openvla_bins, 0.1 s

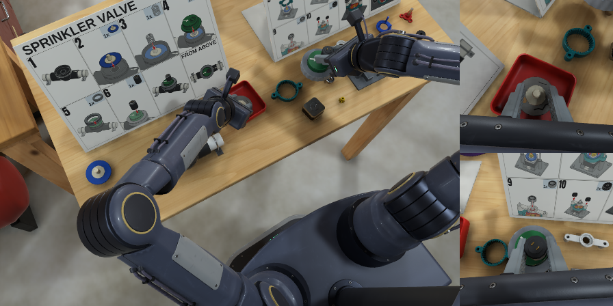R 236 -243 972, -40 -23 89, 79 -58 20, 27. L 27 -128 1006, 36 -24 90, 82 54 -19, 34. Base. Camera 936, 0 -33 -94

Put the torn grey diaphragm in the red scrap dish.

128 128 128 128 128 128 0 128 127 126 128 128 128 80 128 128 128
